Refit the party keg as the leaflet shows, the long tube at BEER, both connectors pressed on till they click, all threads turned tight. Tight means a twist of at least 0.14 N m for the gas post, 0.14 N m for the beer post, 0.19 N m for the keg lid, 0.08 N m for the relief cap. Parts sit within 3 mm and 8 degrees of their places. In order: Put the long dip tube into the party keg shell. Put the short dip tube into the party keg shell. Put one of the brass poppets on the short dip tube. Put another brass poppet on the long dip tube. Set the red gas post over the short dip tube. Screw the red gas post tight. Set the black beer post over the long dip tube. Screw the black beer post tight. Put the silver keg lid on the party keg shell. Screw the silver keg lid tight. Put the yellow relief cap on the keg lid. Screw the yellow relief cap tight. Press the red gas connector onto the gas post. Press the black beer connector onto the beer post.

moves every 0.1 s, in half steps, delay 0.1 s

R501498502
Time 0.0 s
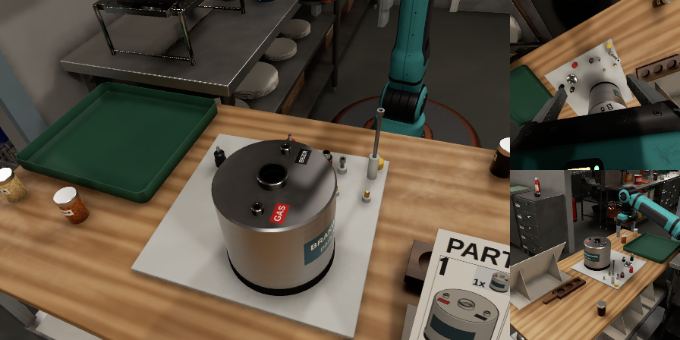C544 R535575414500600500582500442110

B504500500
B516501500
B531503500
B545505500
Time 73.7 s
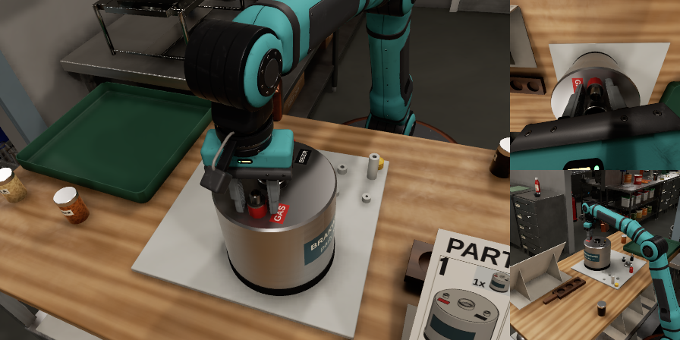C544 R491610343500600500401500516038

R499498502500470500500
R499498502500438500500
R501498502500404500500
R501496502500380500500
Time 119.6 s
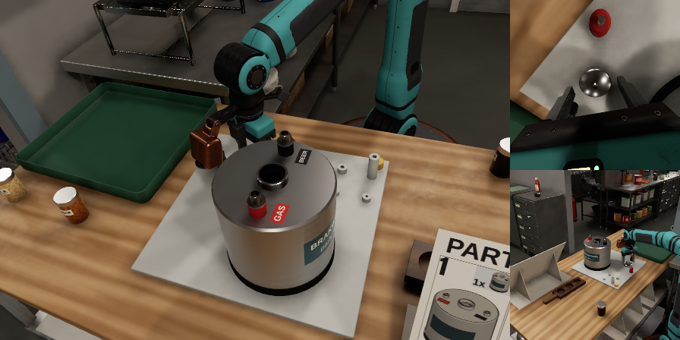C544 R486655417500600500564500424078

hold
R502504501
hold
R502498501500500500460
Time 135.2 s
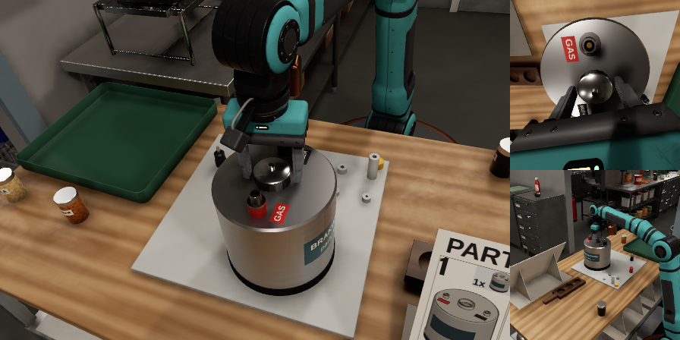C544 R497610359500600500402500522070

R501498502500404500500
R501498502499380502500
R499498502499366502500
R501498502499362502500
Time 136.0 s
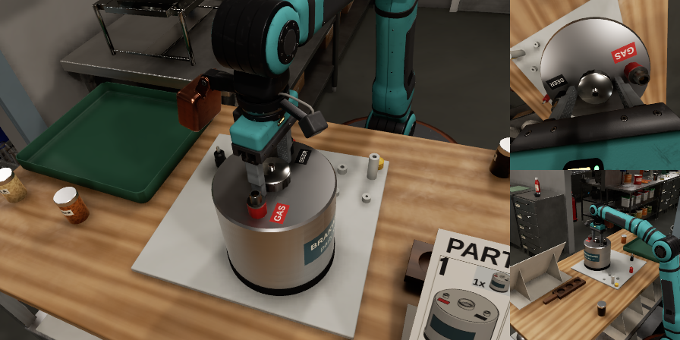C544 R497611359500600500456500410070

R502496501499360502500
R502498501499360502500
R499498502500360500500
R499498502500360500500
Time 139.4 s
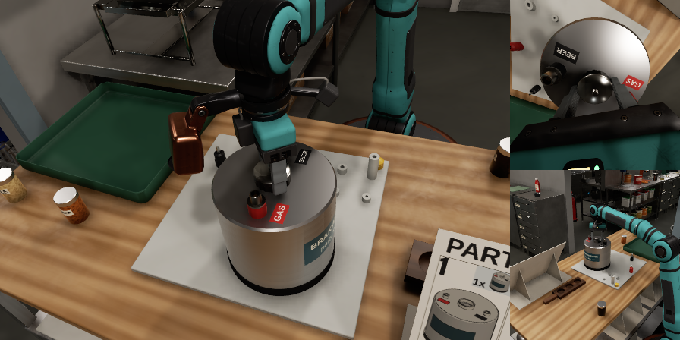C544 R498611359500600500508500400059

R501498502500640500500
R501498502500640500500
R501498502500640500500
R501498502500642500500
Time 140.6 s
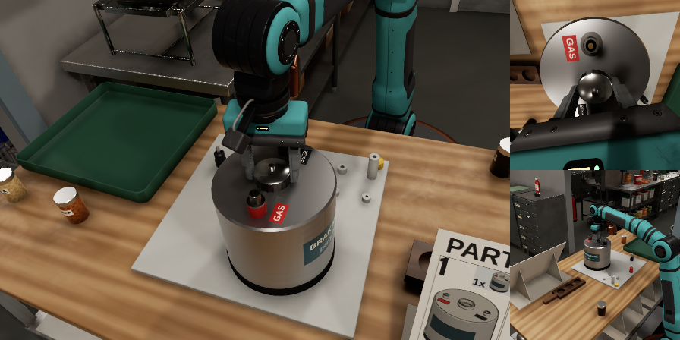C544 R497611359500600500402500522059

hold
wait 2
R501498502498500499514
hold
hold
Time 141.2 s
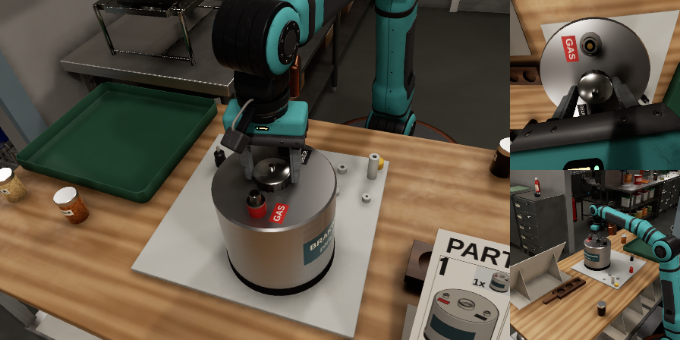C544 R497611359500600500403500523072

hold
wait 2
R501488502
R501474502
R501450502
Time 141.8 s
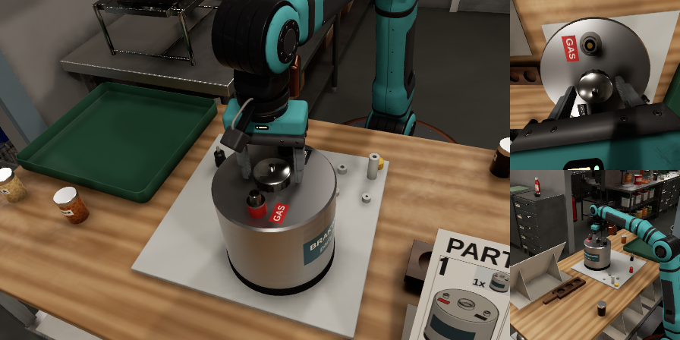C544 R498610359500600500403500523072

R503430503499496502500
R513422512499484502500
R527424522500466500471
R544440540500440500500
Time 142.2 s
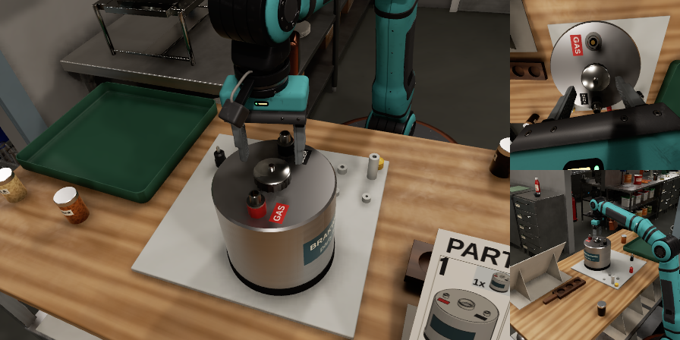C544 R498600360500600499402500518070

R561460554500416500500
R578484569500394500500
R588504576502378501500
R595522582502370501500
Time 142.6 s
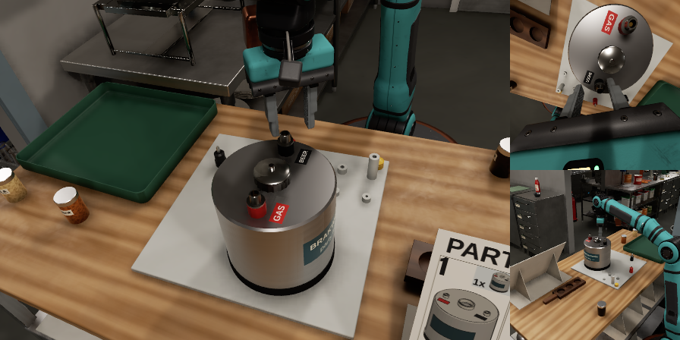C544 R508594369500600500404500470043

R596536585499366502500
R598550585500364500500
R598560585500364500500
R595570582500368500500
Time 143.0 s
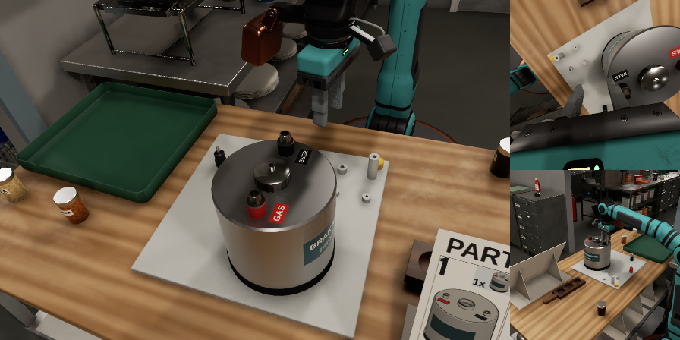C544 R526602384500600500460500408043

R593578582500372500500
R588586578500376500500
R584592575500382500500
R580602569500390500500
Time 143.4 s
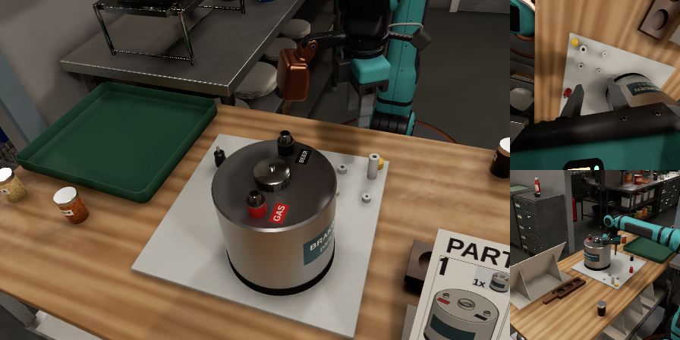C544 R539614395500600500523500403043

R573608565500398500500
R563614556498412499500
R551616546498428499500
R536608534498450499500
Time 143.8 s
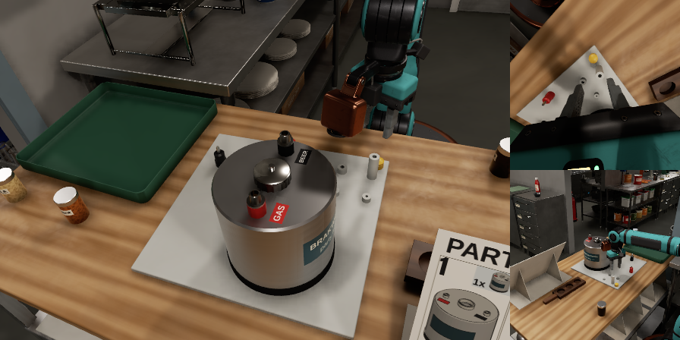C544 R551634406499600500575500434043

R524594524500468500500
R513572512500484500500
R507550506
R503528503
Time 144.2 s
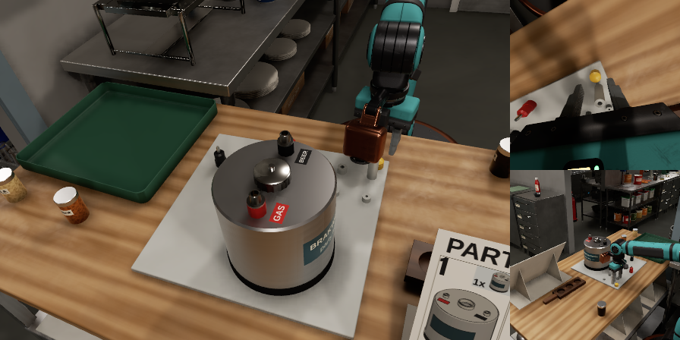C544 R554648408499600500584500446043

R501514502
hold
hold
hold
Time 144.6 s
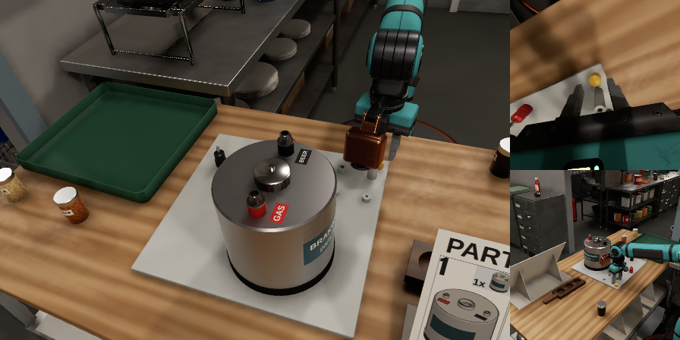C544 R555650409499600500584500446043

R499506502
R500514500
R500528500
R502536501
R501536502
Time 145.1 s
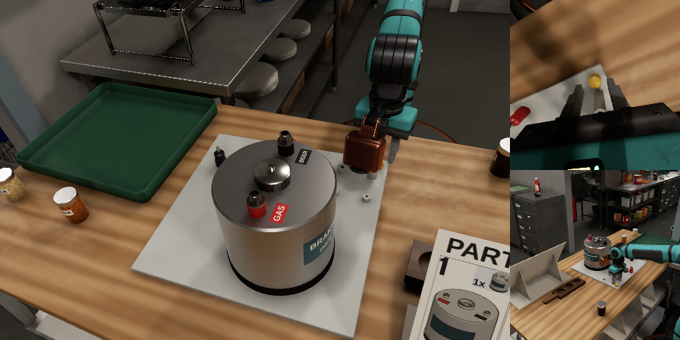C544 R554653408500600500584500446043

R501528502
R499516502
R499508502
hold
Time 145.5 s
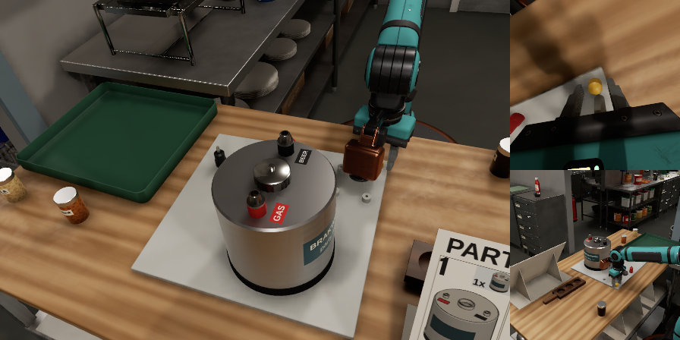C544 R554658409500600500584500446043

R502500501
R502500501500500500460
R502500501500500500460
R501498502500500500460
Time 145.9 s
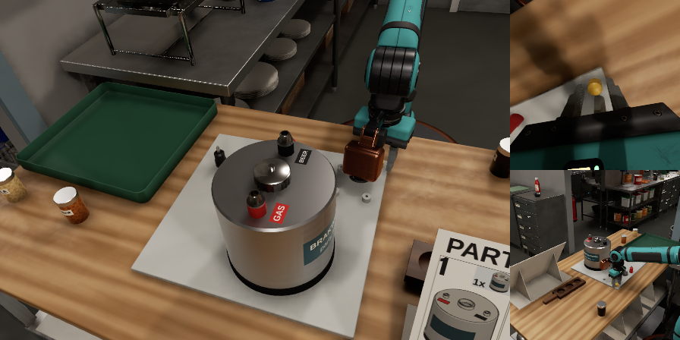C544 R554658408500600500584500446031

R501498502500500500476
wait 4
R499488502
R499474502
R499450502
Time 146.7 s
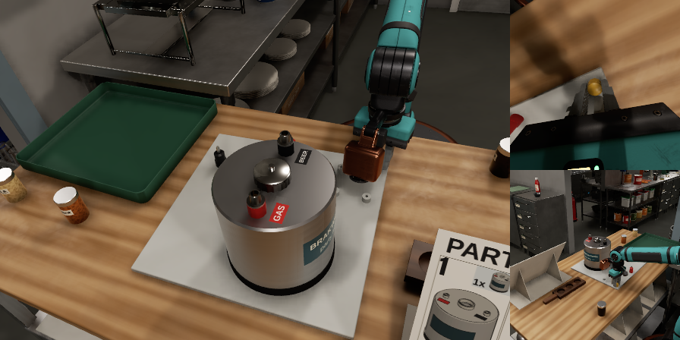C544 R554658409500600500584500446024

R500428500500498500500
R498408499500494500500
R493396494500488500500
R480390484500468500500
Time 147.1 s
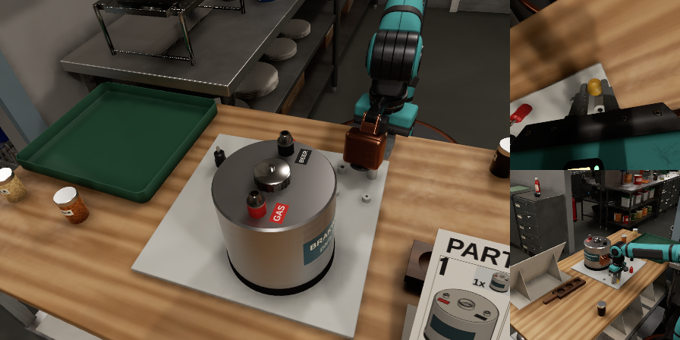C544 R554648408500600500584500446024

R463388468500448500500
R445390455500424500500
R433392443500406500500
R425396436500392500500
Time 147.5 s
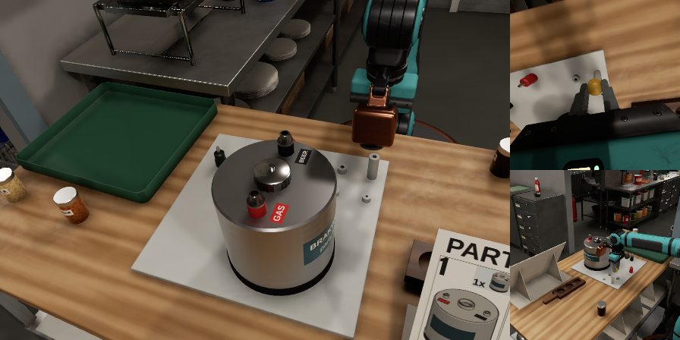C544 R548628403500600500597500475024

R418400432502386501500
R415406429502380501500
R411410426502376501500
R408416423500372500500
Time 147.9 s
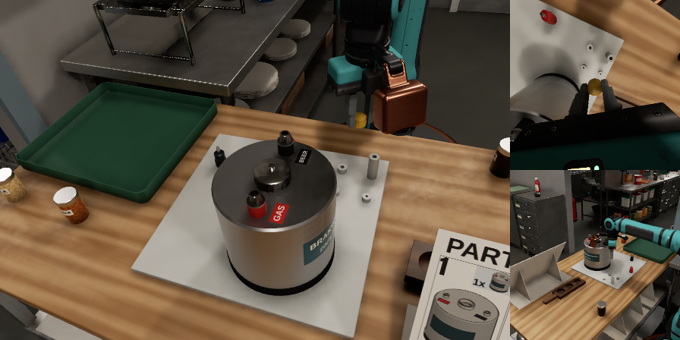C544 R537614393500600500595500531024

R407420420500368500500
R405426420500366500500
R405434420500366500500
R405446420499366502500
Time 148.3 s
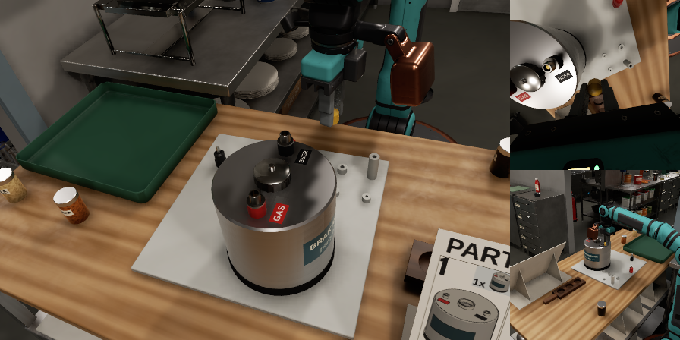C544 R522600380500600500549500587024

R406458422499370502500
R413476428501380502500
R424496438501396502500
R441520451501418502500
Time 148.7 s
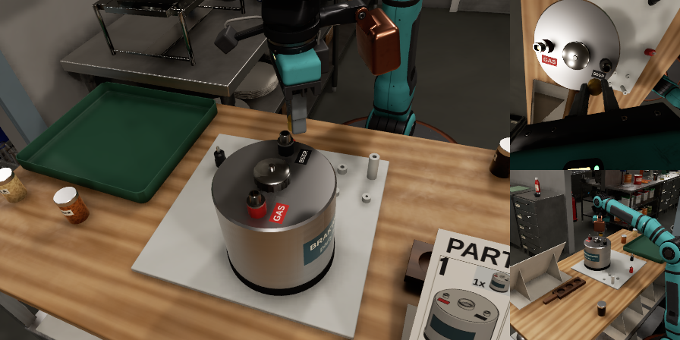C544 R507593367500600499478501597024

R458536465500440500500
R475542480500464500500
R488536490500482500500
R497526497
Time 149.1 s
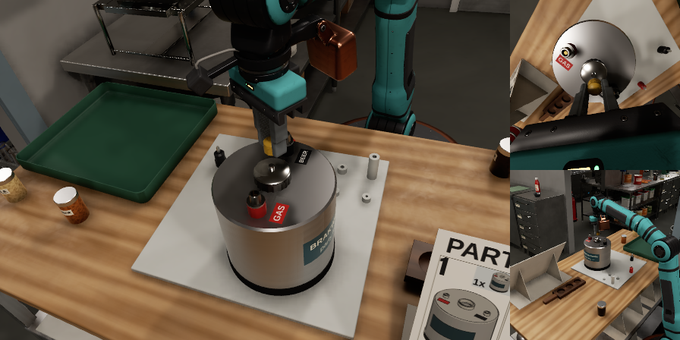C544 R498598360500600500440500580024

R500514500
hold
hold
hold
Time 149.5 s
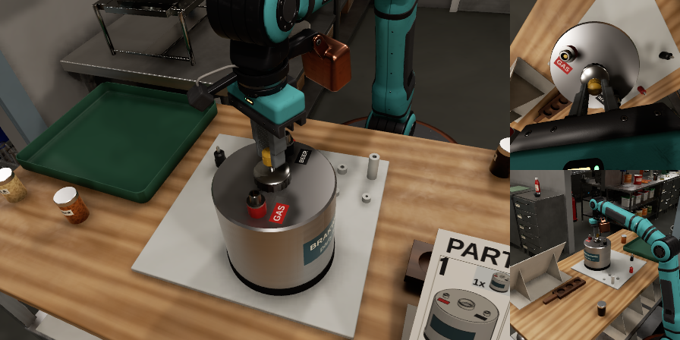C544 R498601359500600500439500579024

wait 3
R501498502
hold
hold
R501504502
R499510502
R499516502
R501516502
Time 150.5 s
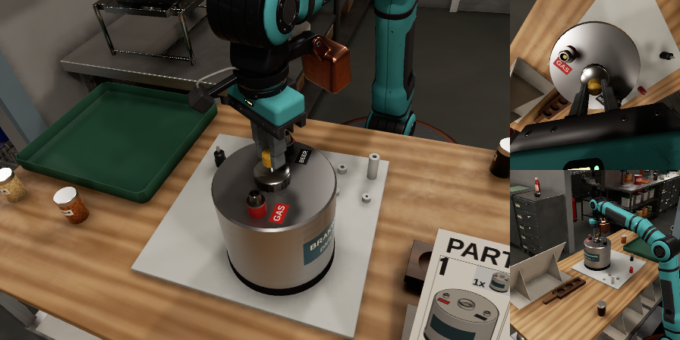C544 R498602359500600500439500579024

R501512502
R501506502
hold
hold
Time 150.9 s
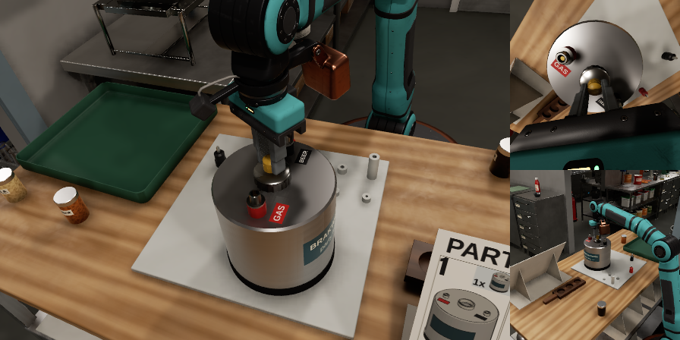C544 R498604359500600500439500579024

R501500502500528500500
R501500502500560500500
R501500502500596500500
R501500502500620500500
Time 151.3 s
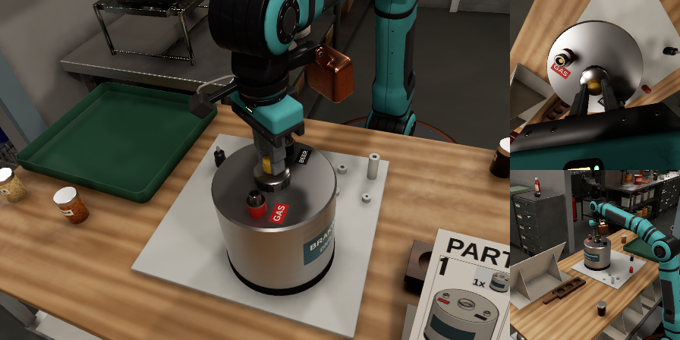C544 R498604359500600500449500586024

R501500502500634500500
R501500502500640500500
R499500502500640500500
R499500502500640500500
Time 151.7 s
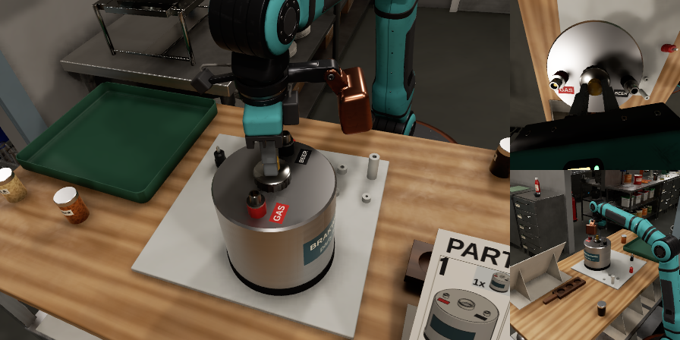C544 R498605359500600500518500598024

R499500502500640500500
R499500502500640500500
R499500502500640500500
R499500502500642500500
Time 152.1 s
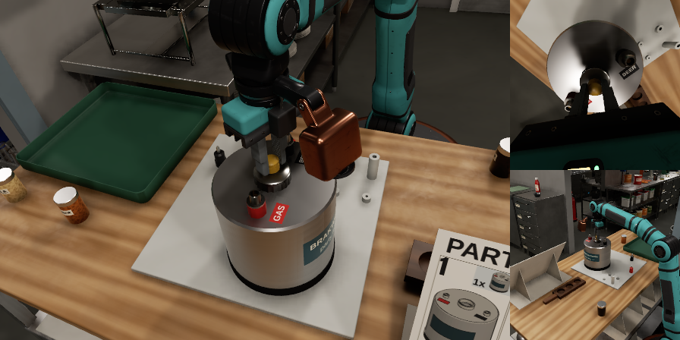C544 R498605359500600500583500556024

R499500502500642500500
R499500504500642500500
R499500504500640500500
R499500504500640500500
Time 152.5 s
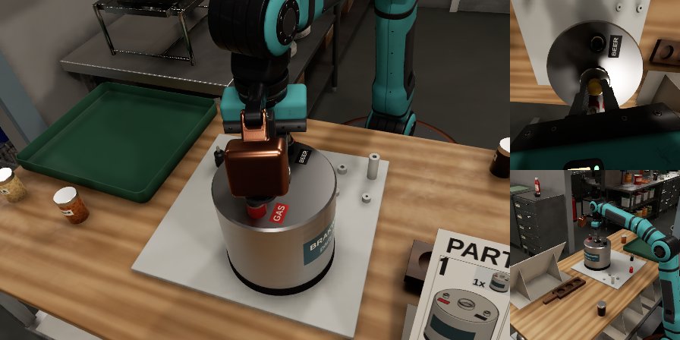C544 R497605359500600500598500479024

R499500504500640500500
R501500504500640500500
R501500504500640500500
R501500504500640500500
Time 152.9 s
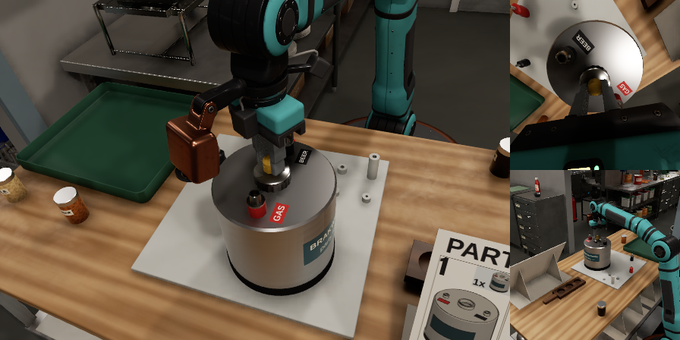C544 R497605359500600500554500416024

R501500504500642500500
R501500504500642500500
R501500504500642500500
R501500504500640500500
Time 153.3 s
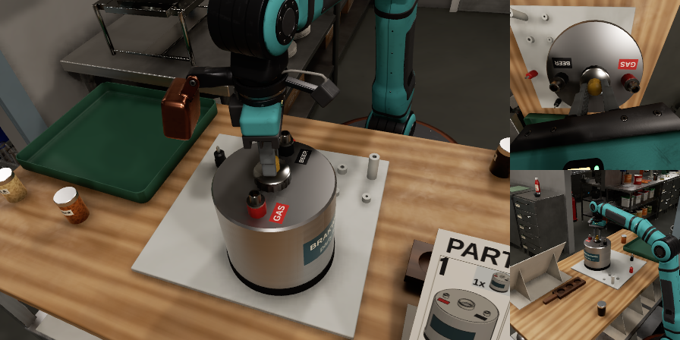C544 R497605359500600500477500403024

R501500504500640500500
R501500504500640500500
R501500502500640500500
R501500502500636500500
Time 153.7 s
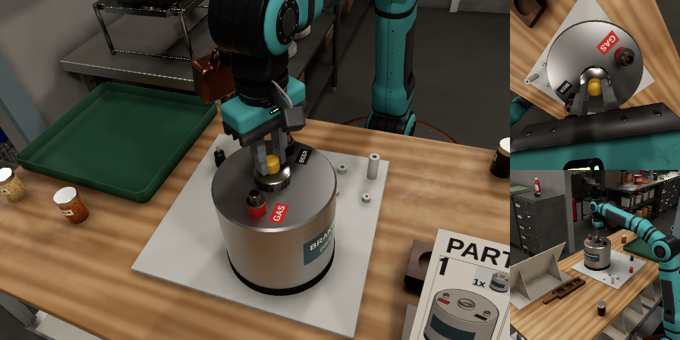C544 R497605359500600500414500449024

R501500502500612500500
R501500502500582500512
R501500502500548500500
hold
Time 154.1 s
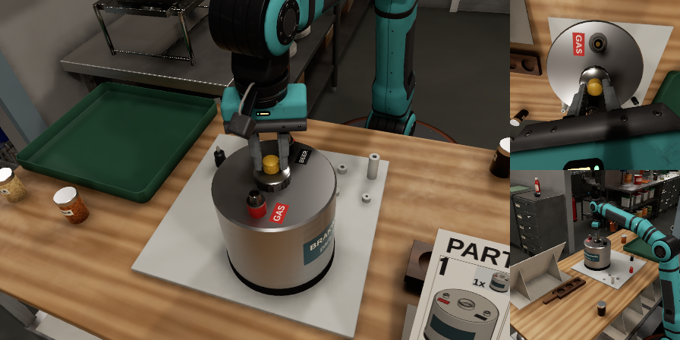C544 R497605359500600500401500513036

hold
R501498502500496500500
R499498502500470500500
R499498502500440500500
